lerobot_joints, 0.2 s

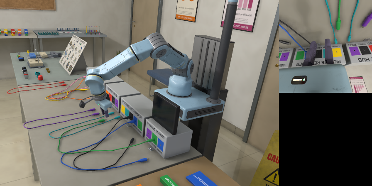R joints -32 61 -42 81 14 81 132, 611 89 77, -25 -3 -97, 12 -99 0, 24. Torso joints 558. Base. Camera 1020 1116 630, -48 -80 -37, -87 49 7
{"j1.pos": -31.6, "j2.pos": 60.6, "j3.pos": -41.7, "j4.pos": 81.0, "j5.pos": 14.2, "j6.pos": 81.4, "j7.pos": 132.0, "grip.pos": 34, "t1.pos": 557.9, "forward.pos": 0.0, "left.pos": 0.0, "turn_left.pos": 0.0}

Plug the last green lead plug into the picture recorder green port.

{"j1.pos": -27.8, "j2.pos": 61.7, "j3.pos": -41.5, "j4.pos": 78.8, "j5.pos": 13.1, "j6.pos": 82.1, "j7.pos": 129.4, "grip.pos": 34, "t1.pos": 557.9, "forward.pos": 0.0, "left.pos": -0.2, "turn_left.pos": 0.0}
